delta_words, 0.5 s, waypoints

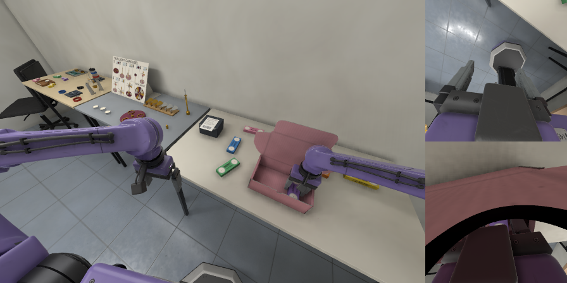R 351 579 307, 0 100 -1, 87 0 -49, 53. L -160 427 245, 0 100 0, 98 0 -20, 94. Base. Head 11 44. Camera 600, 0 69 72, 100 0 0

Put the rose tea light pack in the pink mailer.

R up 93 near 8 ccw 1 L right 0
